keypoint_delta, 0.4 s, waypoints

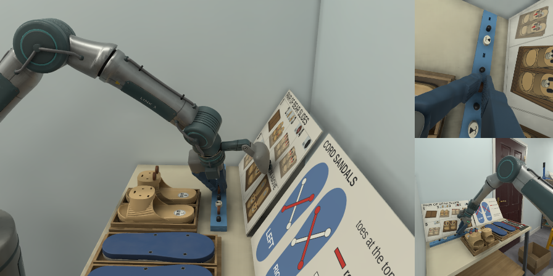R 38 485 958, 19 85 48, 98 -14 -15, 6. Base. Camera 517, 0 34 94, 100 0 0

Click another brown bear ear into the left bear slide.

R499412496473507485464508500 B500500500
